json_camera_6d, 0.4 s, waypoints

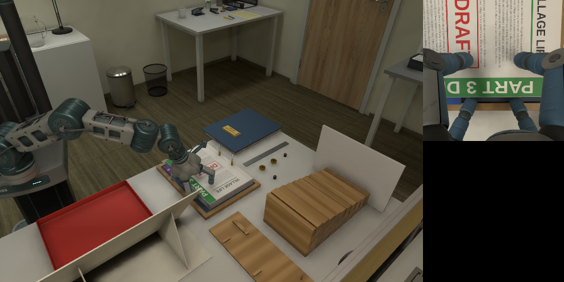R -53 152 1130, 30 61 73, -8 78 -62, 83, tips 0 -51 157, 52 0 157, 0 51 157, -51 0 157. Base. Camera 1597, -1 -81 -59
{"arm": {"position": [-0.053, 0.152, 1.130], "rotation": [0.949, -0.126, -0.289, -0.084, 0.782, -0.617], "gripper": 0.083, "thumb": [0.000, -0.051, 0.157], "index": [0.052, 0.000, 0.157], "middle": [0.000, 0.051, 0.157], "ring": [-0.051, 0.000, 0.157]}, "base": [0.000, 0.000, 0.000]}

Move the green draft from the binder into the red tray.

{"arm": {"position": [-0.048, 0.149, 1.133], "rotation": [0.949, -0.126, -0.289, -0.084, 0.782, -0.617], "gripper": 0.083, "thumb": [0.000, -0.051, 0.157], "index": [0.052, 0.000, 0.157], "middle": [0.000, 0.051, 0.157], "ring": [-0.051, 0.000, 0.157]}, "base": [0.000, 0.000, 0.000]}
